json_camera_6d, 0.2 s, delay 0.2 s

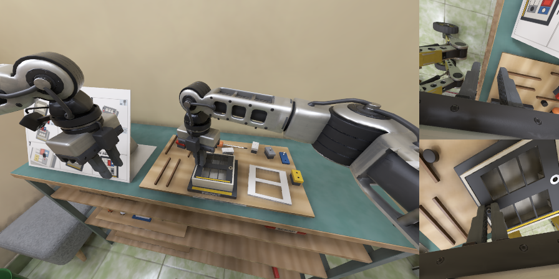R -30 69 449, 0 79 61, 91 25 -33, 8. L -239 69 341, -1 79 61, 18 -60 78, 28. Base. Camera 1205, 0 -79 -61
{"right": {"position": [-0.030, 0.069, 0.449], "rotation": [0.407, -0.558, 0.723, 0.913, 0.245, -0.325], "gripper": 0.008}, "left": {"position": [-0.239, 0.069, 0.341], "rotation": [-0.984, -0.112, 0.136, 0.176, -0.601, 0.780], "gripper": 0.028}, "base": [0.000, 0.000, 0.000]}

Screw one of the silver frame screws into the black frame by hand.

{"right": {"position": [-0.030, 0.069, 0.448], "rotation": [0.983, -0.109, 0.148, 0.184, 0.598, -0.780], "gripper": 0.000}, "left": {"position": [-0.239, 0.069, 0.341], "rotation": [-0.984, -0.112, 0.136, 0.176, -0.601, 0.780], "gripper": 0.028}, "base": [0.000, 0.000, 0.000]}
